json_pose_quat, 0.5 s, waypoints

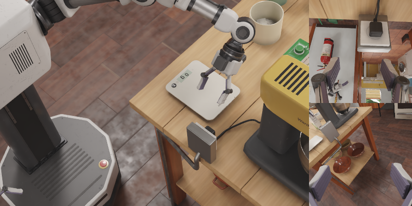R 540 -275 1099, 62 70 -36, 63 -72 -30, 96. L 669 363 1080, 0 -67 -74, 100 0 0, 70. Camera 1267 -297 2390, -45 33 -83, 71 70 -11
{"right": {"position": [0.540, -0.275, 1.099], "rotation": [0.312, -0.798, -0.211, -0.471], "gripper": 0.096}, "left": {"position": [0.669, 0.363, 1.080], "rotation": [0.254, 0.661, 0.659, -0.253], "gripper": 0.070}}

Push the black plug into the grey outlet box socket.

{"right": {"position": [0.541, -0.275, 1.099]}, "left": {"position": [0.664, 0.367, 1.089], "rotation": [0.257, 0.663, 0.654, -0.258]}}
